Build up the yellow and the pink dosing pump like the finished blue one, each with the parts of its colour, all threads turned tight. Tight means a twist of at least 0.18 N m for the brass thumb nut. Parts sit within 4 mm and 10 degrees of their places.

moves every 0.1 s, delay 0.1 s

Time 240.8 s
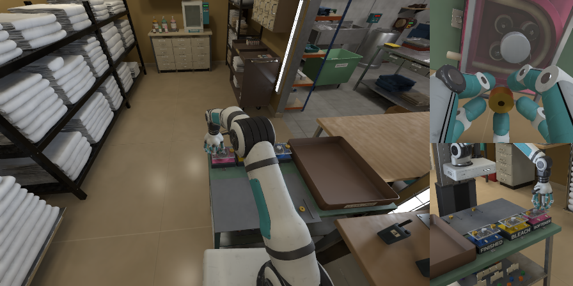C545 R499681422500600500461500408032t500476647i523492647m514519646r485520647l476492646e526573335

R501499499501458500500t500506500i496502500m497497500r503496500l505501500
R501499499500472500500i495502500r503496500
R501499499500496500500t500506500i495502500m497496500r504496500l505502500
R501499498500519500500t500501500i495502500r504495500l505502500
R501499498500536500500t500500499i495502500m501500500r501499499l505502500
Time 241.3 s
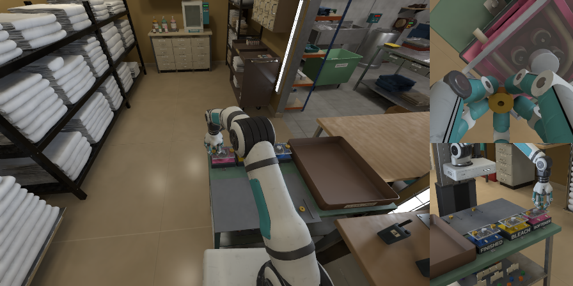C545 R499681422500600500495500400023t500482648i518494647m512516647r489517648l481494647e526573335

R501499499500547501500t500503498i499500499m499499499r501497498l502500499
R501499499500551501500t500508497i495502497m496495498r503493497l506501497
R501499499500552500500t500510496i490504494m493491495r506489494l510503494
R501499499500552500500t500511495i487505493m492490494r508486493l513503493
R501499499500551500500i488505493r507486492l513503493
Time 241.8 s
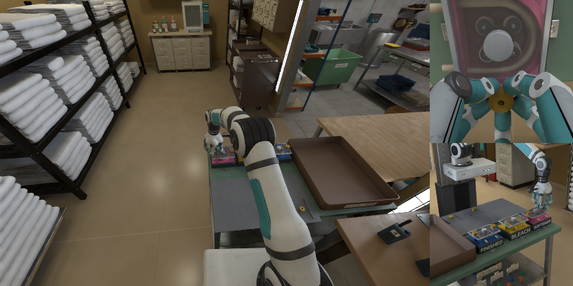C545 R499681422500600500413500451020t500483647i516494647m511515646r490516647l482495647e526573335

R501499499500551500500
R501499500500552500500m493490494
R501499500500552500500
R502499500500552500500
R502499500500551500500
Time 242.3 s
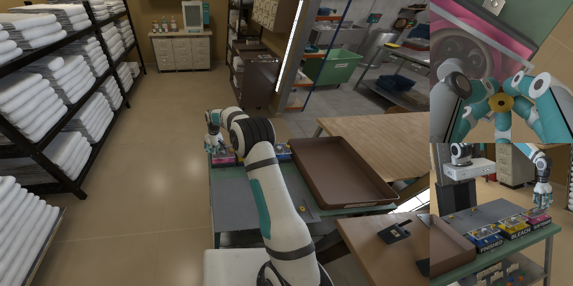C545 R499681422500600500412500547020t500483647i516494646m511514646r491516647l483495647e526573335

R502499500500551500500
R502499500501552500500i489506493r505486492l512502493
R502499500501552500500
R502499500500552500500
R502499500500552500500
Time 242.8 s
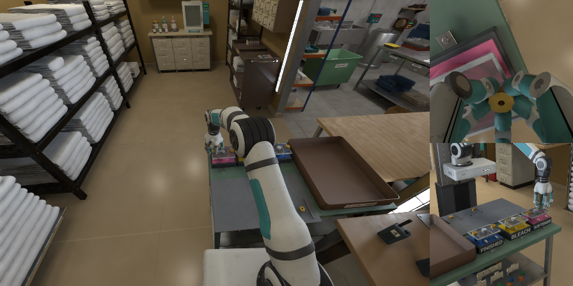C545 R499682422500600500491500600020t500483647i516494646m511514646r491516647l483495646e526574335

R502499499500551500500
R503499499501551500500r504486493l512502494
R503499499501552500500
R503499499500552500500
R503499499500552500500
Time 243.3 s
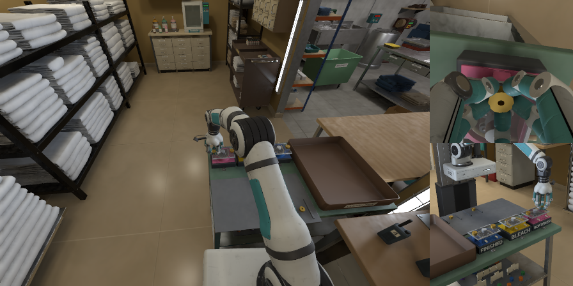C545 R499682422500600500578500562020t500482647i516494646m511514646r490516647l483494646e527573335

R503499499500552500500
R502499499500551500500
R502499498500551500500
R502499498500552500500
R502499498500552500500
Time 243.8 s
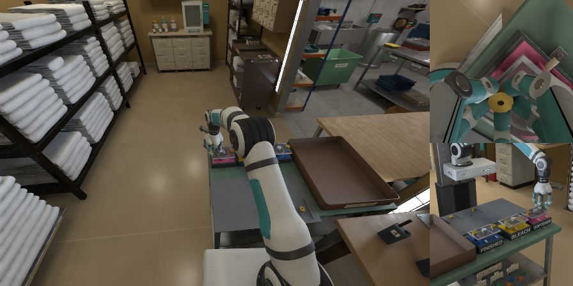C545 R499682422500600500595500469019t500482647i516494646m510514646r490515647l483494647e526573335

R502499498500551500500t500510495i490506494m495491494r505488494l511503494
R502499498500544500500t500504498i495503498m498496498r502494498l505501498
R502499498500534500500t500499500i501500500m500500501r500500499l501500500
R502499499500521500500m500501500r500500499l499500500
Rm500501500r499501500
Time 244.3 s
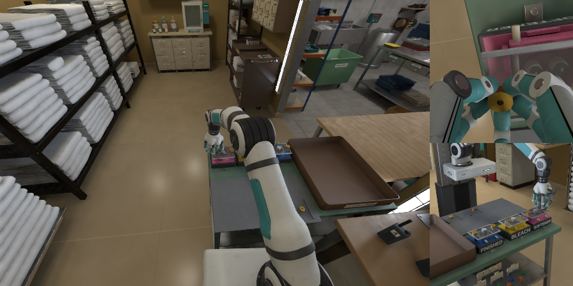C545 R499682422500600500550500414022t500480648i517493647m511515647r489517647l481494647e527573335

R501499499t500500499i501500499m501501499l500500499
R501499499500500500500t500498500i502500500m501502500r499501500l499499500
Rt500494499i506499500m503505500r496504499l495498499
Rm503504500l495498499
R501499499500494500500t500497499r498502500l497499500
R501499499500482500500i501500500l500500501
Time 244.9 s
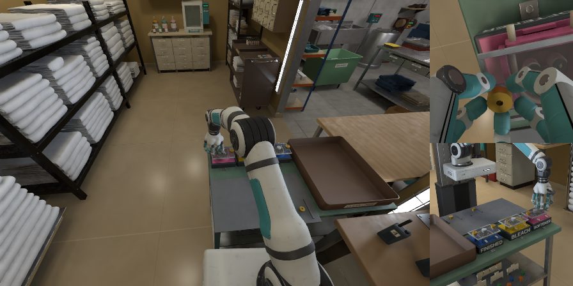C545 R500682422500600500550500414032t500475647i522493646m514519646r486520646l476492646e526573335

R500498499500469500500t500501500
R500498499500458500500r500499500l501500500
R501499499500451500500
R501499499500448500500
R501498499500448500500
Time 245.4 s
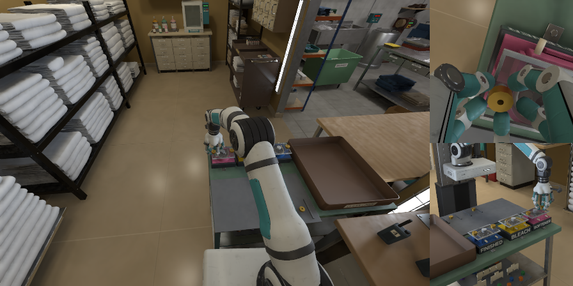C545 R499682422500600500595500469032t500476647i523493646m514520646r486520647l477492647e526574335

R501498499500449500500
R501499499500449501500
R501499499500448501500
R502499499500448500500
R501499499500449500500
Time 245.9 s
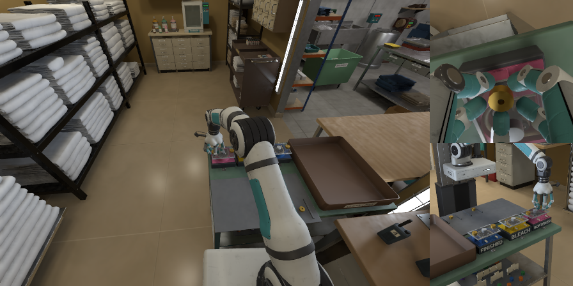C545 R499682422500600500578500563032t500476647i523493646m514520646r486520647l477492647e526573335

R501499499500449500500
R501498499500448500500
R501498499500448500500
R501499499500449500500
R501499499500449500500
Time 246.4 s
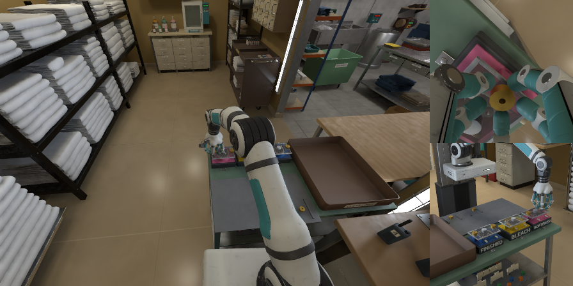C545 R500681422500600500490500599032t500476647i523493646m514520646r486520647l477492647e526573335

R501499499500449500500
R501499499500448500500
R501499499500448500500
R501499499500449500500
R501499499500449500500
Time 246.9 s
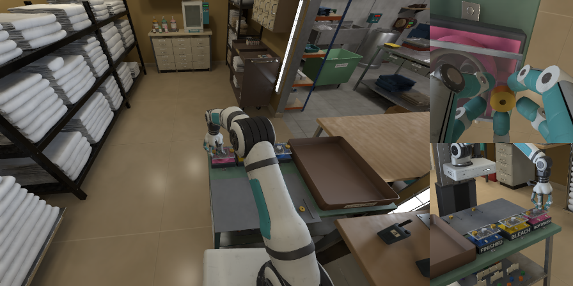C545 R499682422500600500411500546032t500476647i523493646m514520646r486520647l477492647e526573335

R501499499500448500500
R501499499500448500500
R501498499500449500500
R501498499500449500500
R501499499500448500500
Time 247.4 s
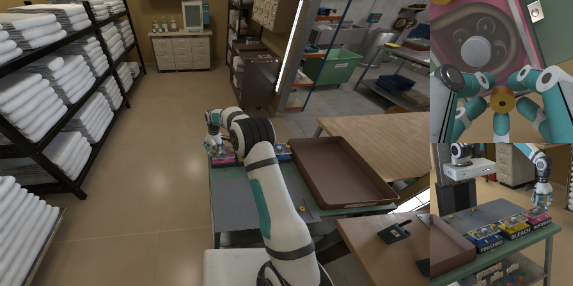C545 R499681422500600500413500451032t500476647i523493646m514520646r486520647l477492647e526573335

R501499499500448500500
R501499499500449500500
R501498499500452500500t500502500i498500500m499499500r501498500l503501500
R501499498500461500500t500505500i496501500m498497500r503496500l505502500
R501499499500476500500r503496500l505502500
